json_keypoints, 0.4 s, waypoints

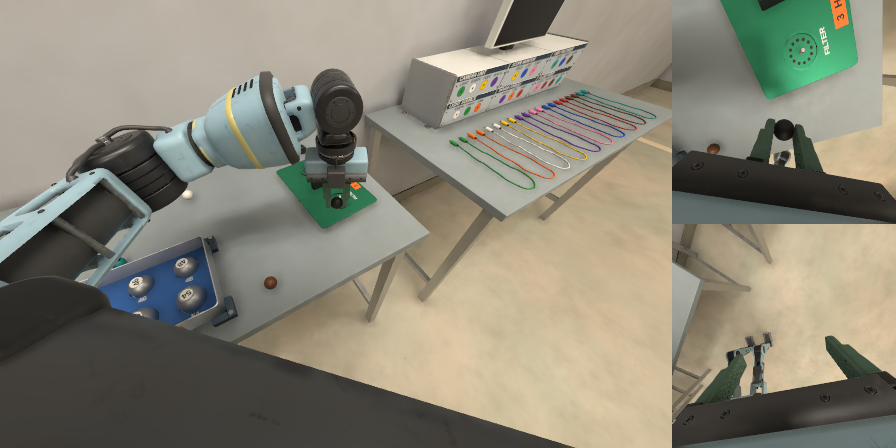R 410 -402 1150, 0 0 -100, 0 -100 0, 110. L 533 103 935, 1 -1 -100, 24 -97 1, 26. Base. Camera 194 19 1287, 61 15 -78, 25 -97 0
{"right": {"points": [409.5, -402.3, 1270.3, 409.6, -337.2, 1150.4, 409.5, -467.2, 1150.2]}, "left": {"points": [532.4, 104.4, 1055.2, 538.9, 81.0, 935.5, 528.0, 125.5, 934.9]}, "base": [0.0, 0.0, 0.000]}

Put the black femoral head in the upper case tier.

{"right": {"points": [409.5, -402.3, 1270.3, 409.5, -337.3, 1150.3, 409.5, -467.3, 1150.3]}, "left": {"points": [483.2, 208.6, 1054.3, 485.5, 198.0, 934.4, 480.8, 217.4, 934.3]}, "base": [-0.1, 0.1, 0.000]}
